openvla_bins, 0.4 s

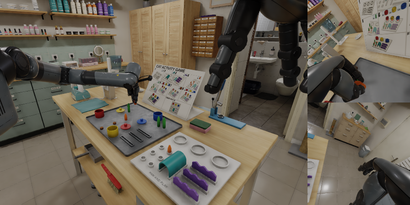R 133 -27 207, 1 93 37, 99 -6 11, 96, tips 17 -13 122, 29 106 123, 6 107 125, -18 107 121. L -110 -15 976, 1 92 38, 25 37 -90, 5, tips 16 -35 123, 24 -57 125, 6 -57 124, -13 -41 57. Camera 1319, -1 -93 -38

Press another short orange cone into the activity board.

128 128 128 128 128 128 255 128 128 128 128 128 128 128 128 128 128 128 128 147 152 63 129 176 148 0 128 127 127 128 129 127 128 130 127 128 127 127
